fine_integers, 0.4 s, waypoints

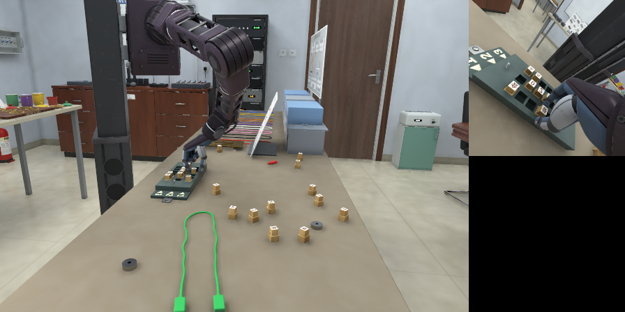R 126 -218 35, -1 1 -100, -89 46 1, 13, tips 13 20 105, 13 54 105, 5 37 60, -8 34 53, -18 33 48. Base. Camera -68 -1168 359, 31 91 -28, 95 -32 1
12597,-21759,3516,-16392,26798,180,1305,1281,2016,10465,1334,5436,10485,533,3726,6025,-805,3390,5318,-1817,3327,4764,0,0,0

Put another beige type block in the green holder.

14396,-23102,6995,-13641,28539,-18,1354,1283,2239,10467,1234,5856,10497,532,3716,6183,-805,3388,5553,-1812,3328,4835,-10,-16,-1
